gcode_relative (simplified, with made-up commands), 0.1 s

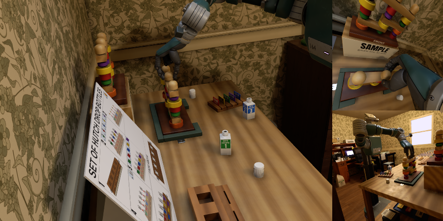R 587 -107 181, 1 4 -100, 85 -53 -1, 24, tips 14 26 124, 24 65 126, 6 65 125, -10 43 56, -22 42 51. Base. Camera 711 920 572, -9 -89 -45, -98 15 -10

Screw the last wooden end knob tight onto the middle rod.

G91 G1 X0.0 Y-0.6 Z-0.1 A0.3 B0.0 C-10.0 S9.3
